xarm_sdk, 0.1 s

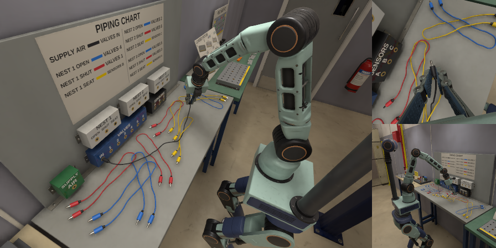R 498 -207 113, 27 -33 -90, -79 -62 -1, 13. Base. Camera 204 568 696, 27 -69 -67, -90 -43 8
arm.set_servo_cartesian([498.4, -207.4, 112.9, -179.4, -25.2, -52.1])
arm.set_gripper_position(82)
base.move(0.0, 0.0, 0.0)

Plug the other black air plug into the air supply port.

arm.set_servo_cartesian([496.0, -152.0, 142.9, -179.9, -25.1, -47.9])
arm.set_gripper_position(0)
base.move(-0.1, 0.0, 0.0)
